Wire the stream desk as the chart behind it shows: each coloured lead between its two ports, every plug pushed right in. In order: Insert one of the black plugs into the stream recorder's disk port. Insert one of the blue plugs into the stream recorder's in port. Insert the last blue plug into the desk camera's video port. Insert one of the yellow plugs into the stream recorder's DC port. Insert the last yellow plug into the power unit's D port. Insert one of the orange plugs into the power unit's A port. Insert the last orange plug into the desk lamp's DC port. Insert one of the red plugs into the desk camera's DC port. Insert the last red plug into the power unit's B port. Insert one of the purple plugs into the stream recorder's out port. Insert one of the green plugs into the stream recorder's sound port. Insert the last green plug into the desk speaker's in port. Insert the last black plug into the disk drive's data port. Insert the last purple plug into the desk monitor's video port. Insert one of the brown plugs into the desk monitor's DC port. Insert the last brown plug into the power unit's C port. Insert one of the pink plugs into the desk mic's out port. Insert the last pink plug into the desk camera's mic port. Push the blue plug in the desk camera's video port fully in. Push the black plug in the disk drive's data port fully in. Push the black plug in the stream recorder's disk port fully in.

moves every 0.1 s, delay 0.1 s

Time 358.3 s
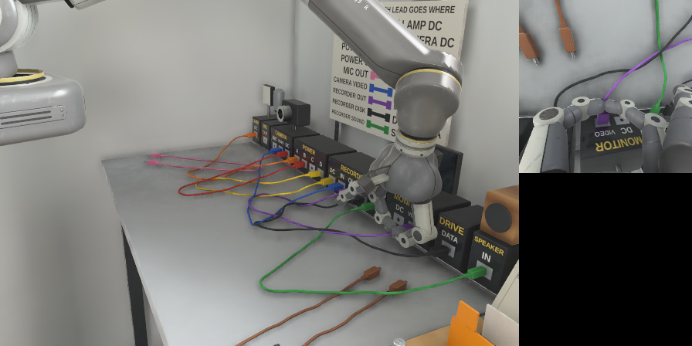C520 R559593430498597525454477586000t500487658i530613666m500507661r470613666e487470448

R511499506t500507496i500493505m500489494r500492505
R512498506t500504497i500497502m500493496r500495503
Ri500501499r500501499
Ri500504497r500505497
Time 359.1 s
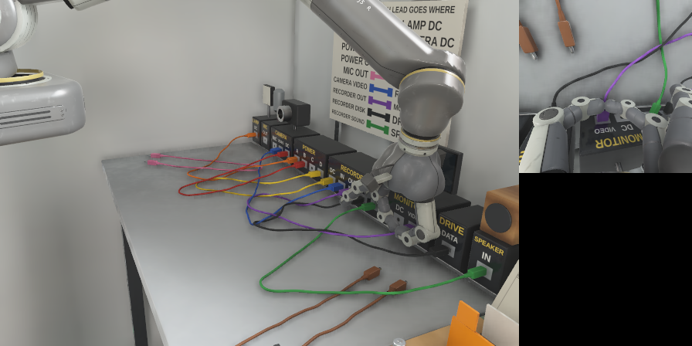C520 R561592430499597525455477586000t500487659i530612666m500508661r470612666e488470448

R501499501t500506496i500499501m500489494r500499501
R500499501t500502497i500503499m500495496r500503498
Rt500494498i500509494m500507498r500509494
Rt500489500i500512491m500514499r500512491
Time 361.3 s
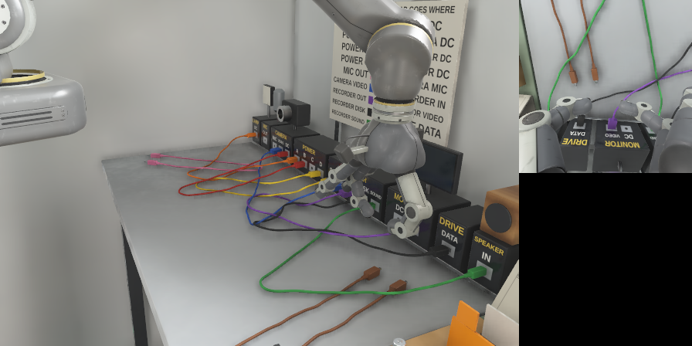C520 R549581416500600503454498589043t500466658i530625656m500532660r470625657e480457458

hold
hold
hold
Rt500498503m500502502
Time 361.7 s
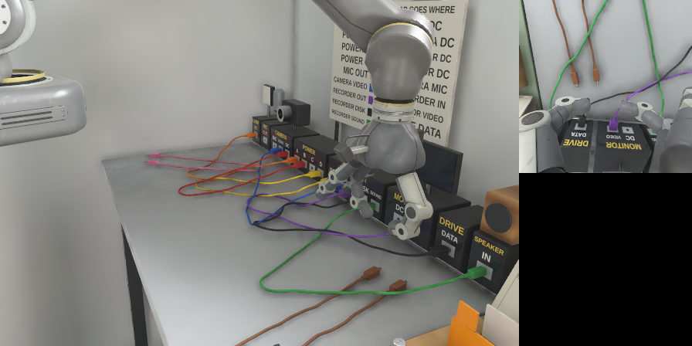C520 R549582416499600502454498589045t500465658i530625656m500533660r470625657e480458459

Rt500490511m500515512
Rt500466520m500535519
Rt500454517m500544516
Rt500456509m500538507
hold
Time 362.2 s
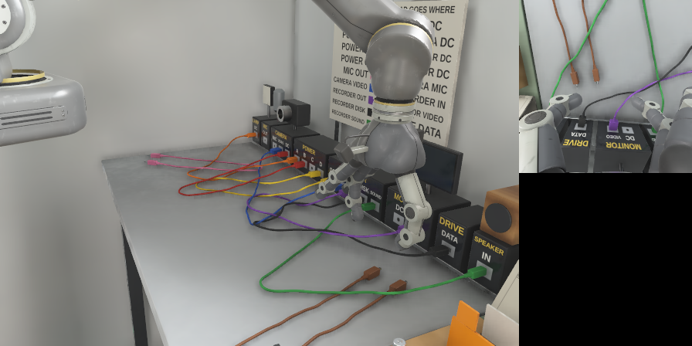C520 R549582416499600502454498589119t500430678i530625656m500572680r470625657e480458459

Rt500485497m500513498
Rt500493498
hold
R499500498500497500500t500506499m500491500
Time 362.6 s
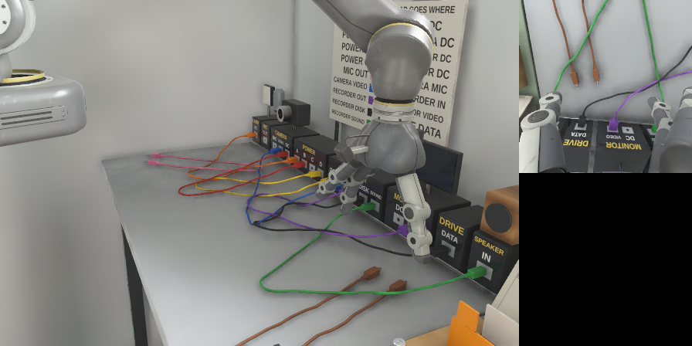C520 R549582416499600502454498589152t500409676i530625656m500589678r470625657e480458459

R498500495500494500500t500511500m500488500
R495500490500487500500t500511500m500488500
R491500483500478500500t500510499m500490499
R490502481500478500500t500508499m500489499
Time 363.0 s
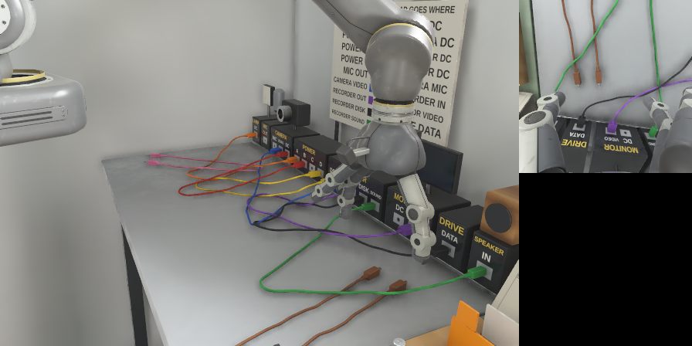C520 R547582413499600502440498580135t500419676i530625656m500577678r470625657e480456456

R493506487500486500500t500507500m500489500
R497507495500493500500t500507500m500488500
Rt500507500m500487501
Rt500508499m500488500
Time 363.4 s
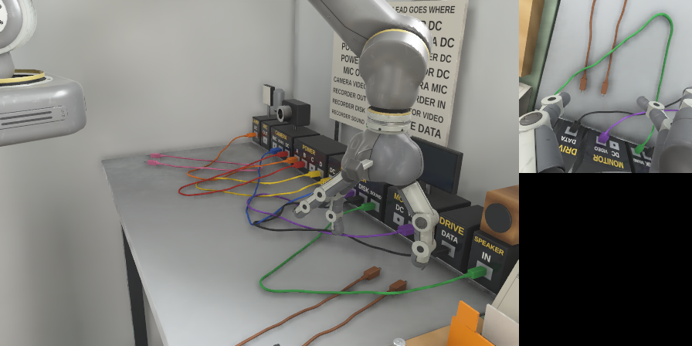C520 R545584408499600501426498567116t500426676i530625656m500565678r470625657e481456453

Rt500508499m500488500
Rt500508500m500488500
R500500500t500509500m500488500
Rt500510500m500488500
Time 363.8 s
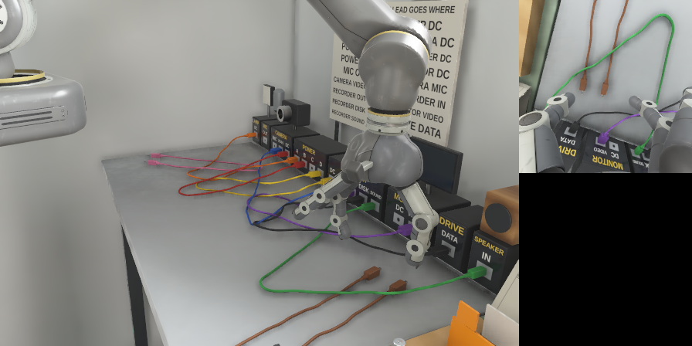C520 R545584408499600501426498567090t500435676i530625656m500549678r470625657e481456453

Rt500510500m500488500
Rt500510500m500488500
Rt500510500m500488500
Rt500511500m500488500
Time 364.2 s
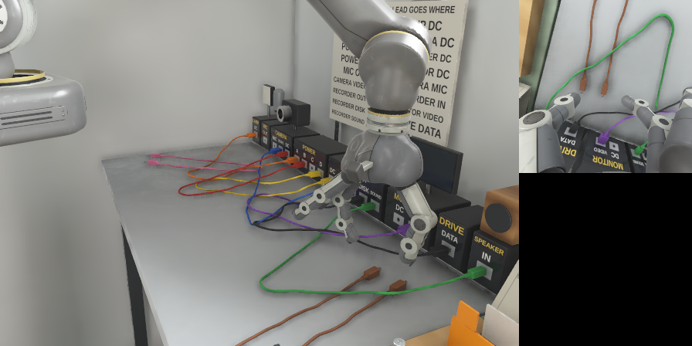C520 R545584408499600501426498567069t500445676i530625656m500537678r470625657e481456453

Rt500512500m500488500
Rt500512500m500495500
Rt500512500m500495500
Rt500512500m500497500
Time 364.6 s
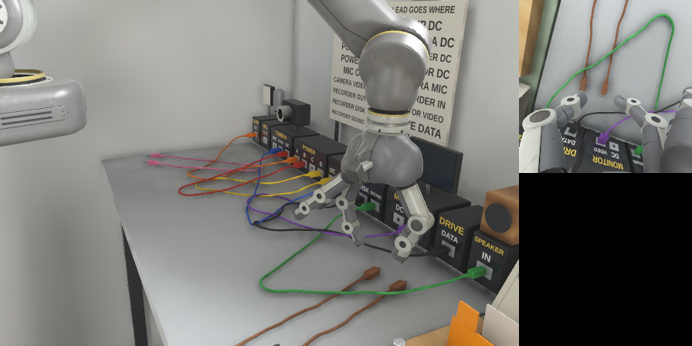C520 R545584408499600501426498567042t500459676i530625656m500524678r470625657e481456453

Rt500512500
Rt500512500
Rt500501499i500499501m500497499
Rt500504498i500496503m500490497r500496503
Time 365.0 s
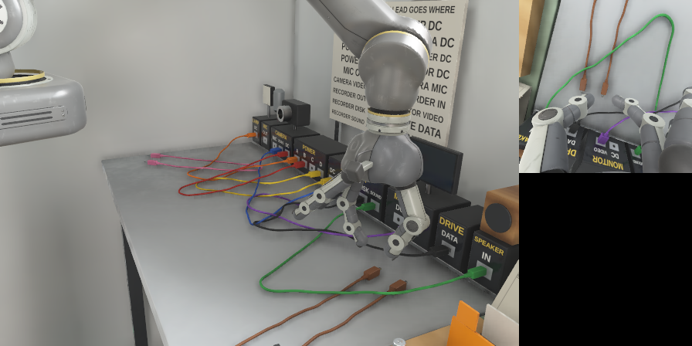C520 R545584408499600501426498567026t500472676i530625656m500521678r470625657e481456453

R500501500t500504500i500499500m500501500r500500499
R499506499499499500500t500506499i500499501m500495498r500499501
R497511498499497500500t500510498i500495504m500489496r500496504
R496517498500496500500t500514495i500493506m500480491r500494505
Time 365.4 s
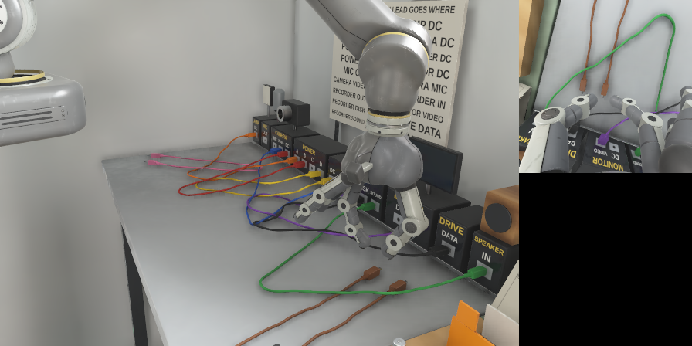C520 R544586408499600500425499566018t500475675i530624658m500517677r470624658e481458454

R497520497500497499500t500500501i500501499m500503501r500501499
R498519498500498499500i500505495m500514505r500505496
R499515499t500494503
R499510500m500509503
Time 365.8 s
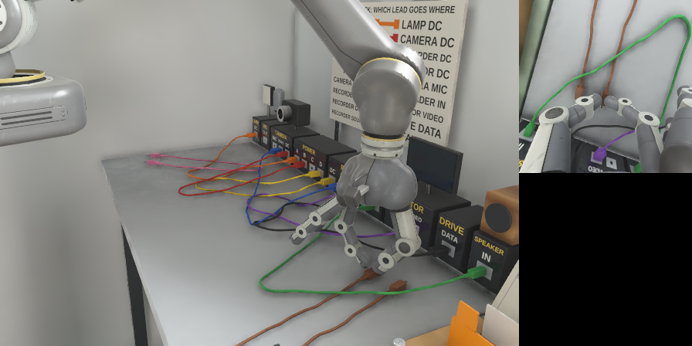C520 R543594407499600501422499563014t500479675i530622659m500516677r470624658e484462452

R499507500i500502499
Ri500501500
Rt500499501m500499500
R500503500t500503501m500495500
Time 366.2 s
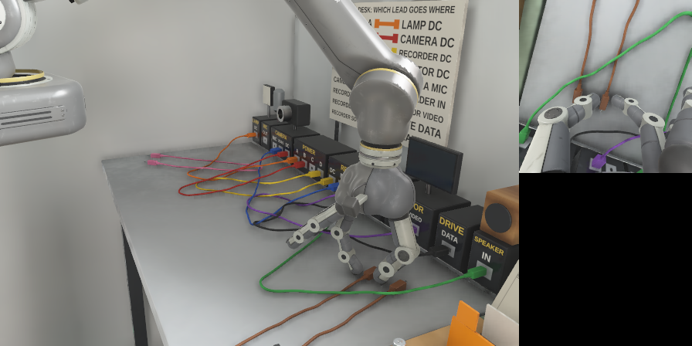C520 R543596407500600500422500563019t500478675i530626656m500520678r470625657e484463452

hold
Rt500504501m500495500
Rt500504500m500495500
Rt500505500m500495500
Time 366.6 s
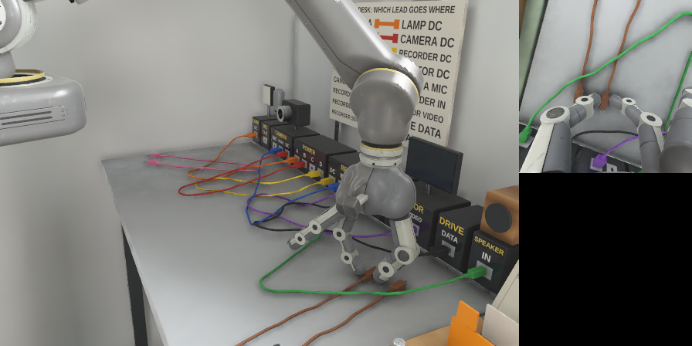C520 R544596406500600500422500563012t500480676i530625657m500516678r470625657e484463453

Rt500503499m500495498r500499501
Rt500509496i500496503m500486493r500496503
Rt500515493i500493506m500477488r500492506
Rt500517492i500493506m500476488r500493506
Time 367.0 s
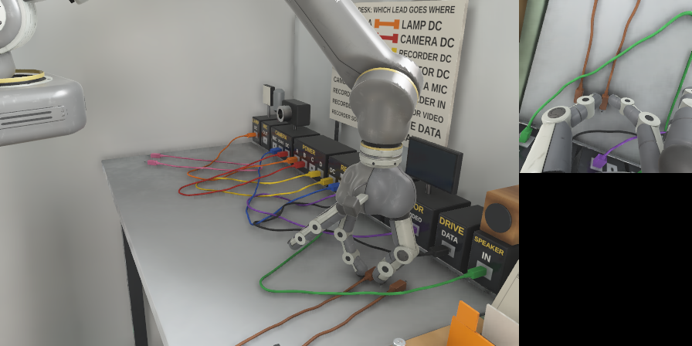C520 R544596406500600500422500563009t500481676i530624658m500514678r470624658e484463453

Ri500492506m500477489r500492506
R498502501i500492506r500492506
R498500501t500515494i500492506r500492506
R499495501i500492505r500492505
